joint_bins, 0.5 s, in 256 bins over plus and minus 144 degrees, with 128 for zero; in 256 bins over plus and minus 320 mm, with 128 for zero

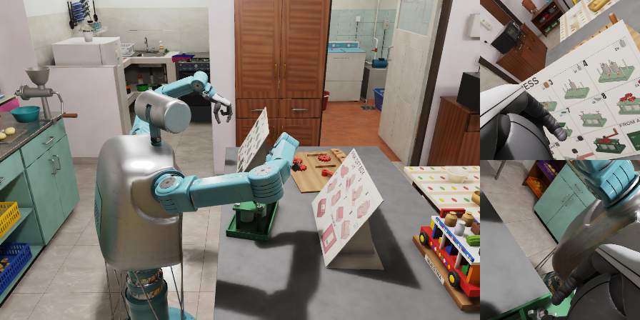R joints 121 43 -100 97 138 -109 -114, 404 -224 160, 0 0 -100, -99 12 0, 7, tips 15 31 124, 15 62 125, 6 43 73. L joints 147 67 -103 109 92 -84 41, 498 327 283, 0 0 -100, -100 1 0, 15, tips 15 -25 124, 15 -68 125, 6 -44 74. Torso joints 226. Base. Camera -164 -1285 854, 38 83 -41, 91 -42 -1

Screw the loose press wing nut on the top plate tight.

127 131 128 129 128 133 135 23 128 128 128 128 128 128 128 128 128 128 128 128 128 128 128 128 41 128 128 128 128 128 128 128 128 128 128 128 128 128
